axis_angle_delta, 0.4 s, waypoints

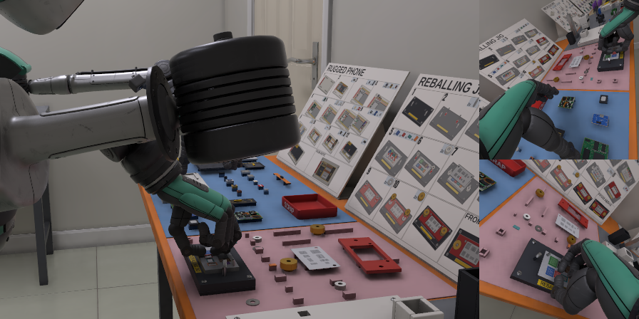R 424 28 18, 3 0 -100, 99 -12 3, 0, tips 17 38 106, 19 58 107, 7 43 69, -10 41 61, -22 40 55. L 478 321 89, 0 -30 -96, -63 75 -23, 96, tips 15 12 123, 21 -106 124, 4 -106 125, -13 -107 122, -28 -104 102. Base. Camera 276 -734 335, 24 95 -21, 97 -25 0

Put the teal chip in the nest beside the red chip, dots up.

right position: 0.0 0.0 0.0; gripper: 0.6; thumb: 0.0 -0.6 0.0; index: -0.1 0.4 0.0; middle: 0.0 0.0 0.4; ring: 0.0 -0.2 0.3; little: 0.0 -0.1 0.2
left position: 0.0 0.0 0.0
base: 0.0 0.0 0.0
